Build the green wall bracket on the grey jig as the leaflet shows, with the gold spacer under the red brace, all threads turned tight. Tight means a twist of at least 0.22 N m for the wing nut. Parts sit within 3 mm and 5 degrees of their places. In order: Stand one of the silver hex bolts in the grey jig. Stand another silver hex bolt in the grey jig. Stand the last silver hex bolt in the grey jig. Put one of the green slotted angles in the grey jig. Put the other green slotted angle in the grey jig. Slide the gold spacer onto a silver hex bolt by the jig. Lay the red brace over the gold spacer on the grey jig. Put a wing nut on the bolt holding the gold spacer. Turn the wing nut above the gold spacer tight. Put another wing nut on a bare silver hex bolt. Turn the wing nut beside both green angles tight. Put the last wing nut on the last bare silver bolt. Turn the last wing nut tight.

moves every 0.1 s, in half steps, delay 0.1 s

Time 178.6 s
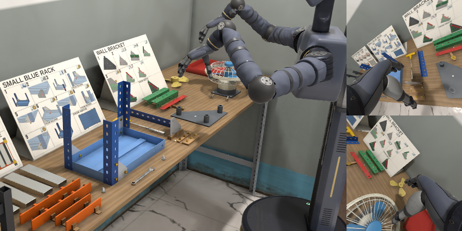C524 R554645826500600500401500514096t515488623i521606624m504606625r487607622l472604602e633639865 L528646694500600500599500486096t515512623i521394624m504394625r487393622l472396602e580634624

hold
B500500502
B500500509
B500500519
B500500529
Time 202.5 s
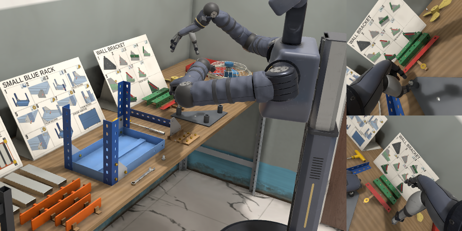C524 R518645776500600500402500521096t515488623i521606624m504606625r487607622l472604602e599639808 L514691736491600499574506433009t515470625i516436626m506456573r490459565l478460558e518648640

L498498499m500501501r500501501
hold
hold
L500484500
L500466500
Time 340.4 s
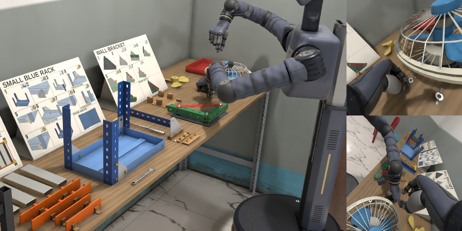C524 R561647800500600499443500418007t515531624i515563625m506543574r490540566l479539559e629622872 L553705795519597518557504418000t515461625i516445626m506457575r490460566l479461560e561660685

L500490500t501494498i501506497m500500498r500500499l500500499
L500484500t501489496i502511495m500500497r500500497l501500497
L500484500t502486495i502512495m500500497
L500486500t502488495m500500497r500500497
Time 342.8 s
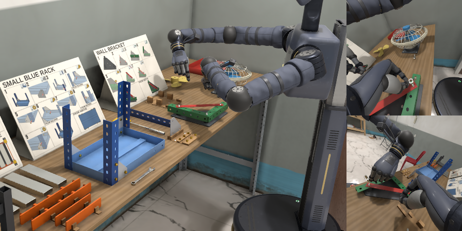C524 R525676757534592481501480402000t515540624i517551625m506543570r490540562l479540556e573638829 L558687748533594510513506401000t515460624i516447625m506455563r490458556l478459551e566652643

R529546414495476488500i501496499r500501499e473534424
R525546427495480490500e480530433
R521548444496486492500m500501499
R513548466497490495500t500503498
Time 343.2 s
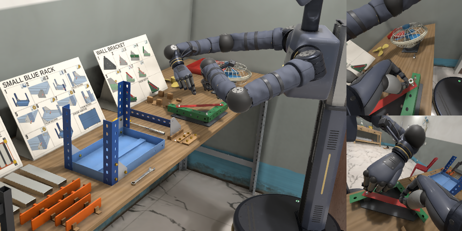C524 R531686741544588484514475404000t515540624i517551626m507543568r490541561l479540555e568645814 L558687748533594510513506401000t515460624i516447625m506455563r490458556l478459551e566652643

R506542484498494496500 L502500501
R502532494
R501520498
hold
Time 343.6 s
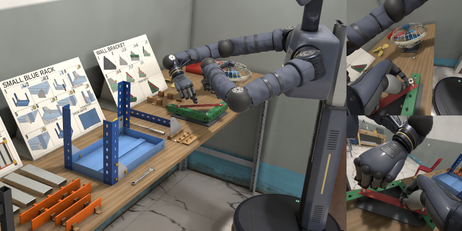C524 R532693739546587484516474405000t515539624i517551625m506544568r490541561l479540555e568649810 L558687748533594510513506401000t515460624i516447625m506455563r490458556l478459551e566652643

hold
hold
R500500500 Lt503487496r499499499l500499500
hold
L500504500497500500500
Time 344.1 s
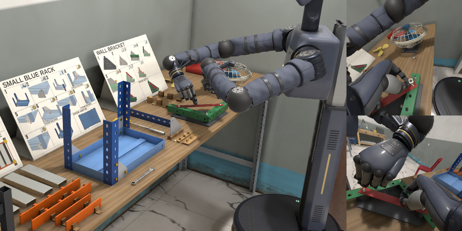C524 R532693739546587484516474405000t515539624i517551625m506544568r490541561l479540555e568649810 L558687748533594510513506401000t515460624i516446625m506455563r490457556l478458551e566652643

R500502500 L500508500
L499512502497500500500
R500504500 L500514500e499498502
R500504500 L500512500
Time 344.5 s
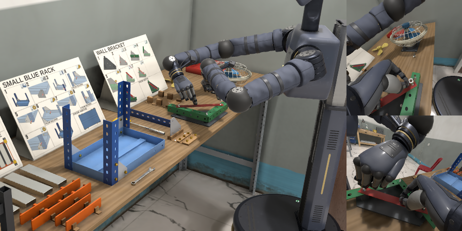C524 R532694739546587484516474405000t515539624i517551625m506544568r490541561l479540555e568649809 L558689748533594508513504401000t515459624i516446625m506455563r490457556l478458551e566652644

R500504500 L500510500
R500504500i500497499 L502508501
R500504500 L502506501
R500504500t500503499 L500506500
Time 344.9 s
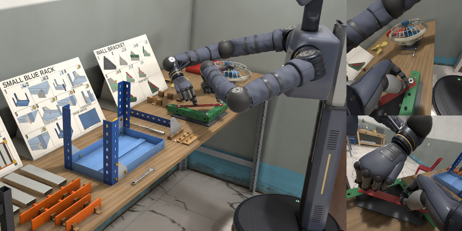C524 R532695739546587484516474405000t515539624i517551625m506544568r490541561l479540555e568650809 L558691748533594508513504401000t515459624i516446625m506455563r490457556l478458551e566652644

R500506500t501512496i503487495m500500501 L500506500
Rt503525488i506475486m500499500l500500499 L500504500
Rt504532482i507467479m500500498r500501498l500501498
Rt503526486i504473484m500500497r500500497
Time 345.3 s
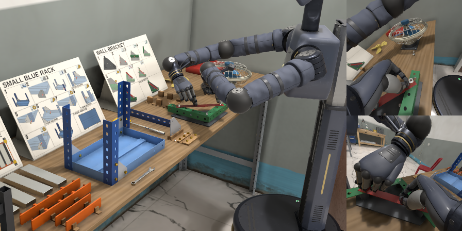C524 R532695739546587484516474405000t515542623i518550625m507544568r490541561l479540555e568650809 L558692748532594508513504401000t515459624i516446625m506455563r490457556l478458551e566653644

Rt503517492i504481491m500500497r500501497l500501498
Rt503507496i503490495m500500497r499501497l500501498 Lt502490496i502510496
Rt502498500i502499500m500500497l500501498 Lt501496499i501504499
Rt501497500i501500500m500501498r499501498l500501498 Lt500501500i500499500
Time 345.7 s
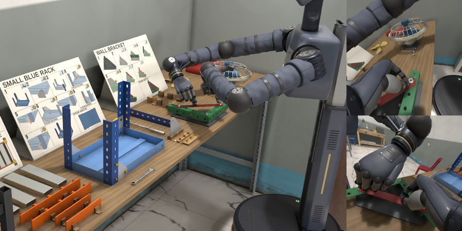C524 R532695739546587484516474405000t514542622i518550625m507544564r490542557l478542552e568650809 L558692748533594508513504401000t515459624i516446625m506455563r490457556l478458551e566653644

Rt500497500i499500500m500501501r500500501l501499500 Lt500502500i499498500
Rt501507496i501490495m500500503r500499503l501499502 L500500500t500503500i499497500
Rt503520490i505477487 Lt500504500i499496500
Rt504527485i506471482m500499500r500500499l501500500 Lt500510500i499490500m500502503r500502504l501502502
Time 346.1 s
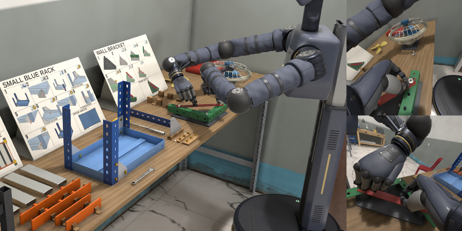C524 R532695739546587484516474405000t514541621i519550625m507544565r490542558l479541552e568650809 L558692748533594508513504401000t515462624i516443626m506455563r490457556l478458551e566653644

Rt503518491i504481489m500500497l500501498 Lt500515500i499486500m500501504r500501504l500501503
Rt502489503i501508503m500499509r500498507l500498507 Lm500501507r500502507l501502506
Rt503488503i501509504r500498509 Lm500500504l500501503
Rt502488503 Lr500500504
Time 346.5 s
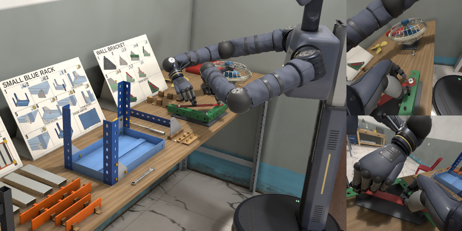C524 R532695739546587484516474405000t512542620i517552625m507543569r490540561l478540555e568650809 L558692748533594508513504401018t515476625i515430626m506456568r490459561l478460555e566653644

Rt501492502i501502501 Lm500500502r500500502l500500502
Rt500493502i500498499 Lr500500502
R502510501i499497499 L491500489498500512500m500500502r500500502
R502518501t500492502i499496499 L484500476496500523500m500500502r500500502l501500502
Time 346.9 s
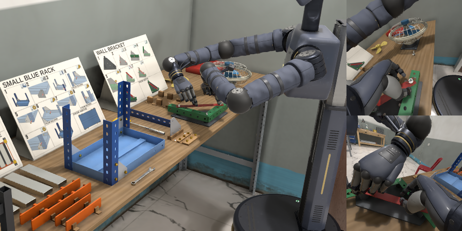C524 R532695739546587484516474405000t514537621i518556627m507543574r490540566l478539560e568650809 L558692748533594508513504401020t515478624i515428626m506456570r490459564l478460557e566653644

R502522501t501506498i502482493m500500498r500500498l501500498 L489500464495500530500m500500502
R503524500500498500500t502517493i506470484m500500497r500500497l501500497 L501500459496500533500m500500502
R504522498t502522490i505468479m500500497 L519500466495492530500m500500502
Rm500500497r500500497l501500497 L532500480495486527500
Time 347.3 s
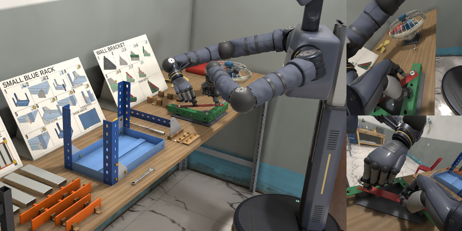C524 R532696739546587484517473405000t516542619i520548624m507543572r490540564l479539558e568651808 L556693740510599505513504401021t515478624i515428626m506456573r490459566l479460559e570649635

Ri506471481m500500497r500500497 L520500501496482517500
Rm500500497l501500498 L497502519498480506500
R499522502t505520491i506470481m500500497r500500497l500500498 L495502537500480500500
Rm500500497l500500498 L507502551500480500500
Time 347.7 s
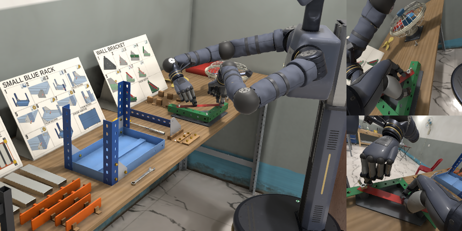C524 R532696739546587484517473405000t513542618i518547624m507543569r490540561l479539555e568651808 L559692741499600503526503404019t515478624i515431625m506457574r490459566l479460559e569651637

Rt505521491m500500497r500501497l500500498 L532502543500480500500
Rt502491506i499504502m500500502r500500502l500500502 L551502520500482500500i500496500
Rt502494506i499503501m500500508r500500507l500500506 L551502486501482498500e508512496
Rt501495505 L539502460501480498500
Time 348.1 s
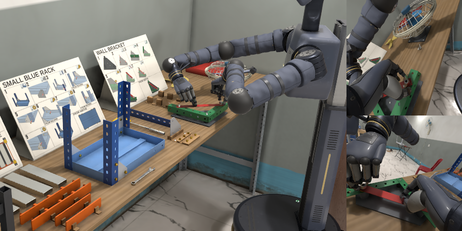C524 R531696739546587483517473405000t514544619i517552626m507543567r490540560l479539555e568650808 L567692748498600503539504408022t515478624i515426626m507456574r490459566l479460559e567655643

R504522498503500500500 L508502447498480499500
Rt500495504 L479502451498482499500i500505500
L455502475498480499500i500506500
Rt500496503 L443502502500480500500i499506499
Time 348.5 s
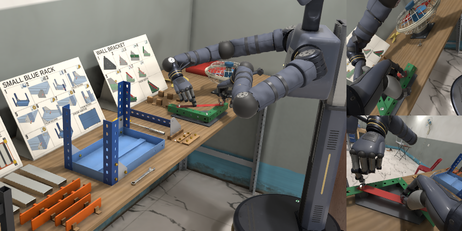C524 R531695739545588483517473405000t515545622i517555626m507543574r490540566l479539559e568650808 L568693739498600503552504415022t515478624i516426626m506456574r490459566l479460559e571654636

Rt500497502 L454502532500480500500i499503499
Rt501503499i502486495m500500499r500500499 L479502553500480500500i499499500
R507526498t502514492i505473488m500500497r500500497l500500498 L513502556500480500500i499497501
Rt504525484i508463478l501500497 L540500542500480500500i499495501
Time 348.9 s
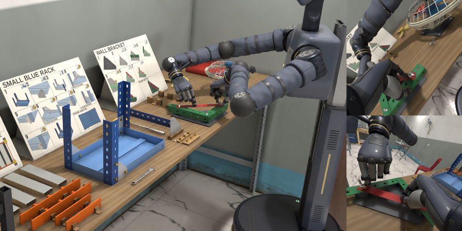C524 R531695739545588483517474405000t515546622i517554626m507543574r490540566l479539559e568650808 L561693745498600503564504423018t515478624i515433625m507456574r490459566l479460559e567658647

Rt504525484i508463478m500500497r500500497 L555500513500480500500i500496501e490520546
Rt503522487i508466480m500500497r500500497l501501497 L554502483500482500500i500498500
Rt504522487i508464479m500500497r500500497 L532502459500482500500i501501500
Ri508464478m500500497r500500497l500500498 L504502449498482499500
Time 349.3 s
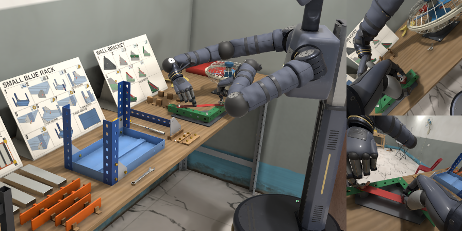C524 R531696739545588483517473405000t515548619i516553626m507543570r490540562l479540556e568651808 L571693746497600503575504434023t515478624i514424626m507456574r490459566l479460559e567662651

Rt504523488m500500497r500500497l500500498 L474502460498480499500i501506499
Rt505523488i508463479m500500497l500500498 L450502479498480499500i500506499
Rm500500497r500501498l500501498 L446502511498480499500
Ri508463478m500500497r500501498l500501498 L458502540500480500500
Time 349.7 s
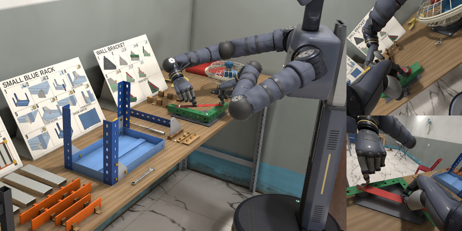C524 R532696739545588484517474405000t514548619i516553626m507544566r490540558l479540553e569650808 L566693740497600502583504445018t515478624i516433625m506456574r490459566l479460559e568662649

Rt505524488m500501498 L487502555500480500500i499497501e477510580
Ri508462478r499501499l500501499 L519502555500480500500i499495501
Rm500501499l500501499 L544502535500482500500i499495501
Rt505524487r499502499 L556502508500482500500
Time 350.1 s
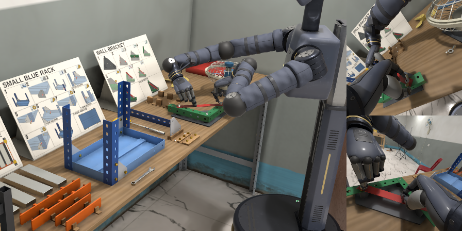C524 R531696739545588483517473405000t515548620i516554626m507544563r490541557l478541551e568651808 L565693750497600502591504458020t515478624i514428626m507456574r490459566l479460559e564665665

Ri508461477 L546502476500482500500
L526502454498482499500
L493504449498480499500i501507499
L465504457498478499500i499509499e503492466
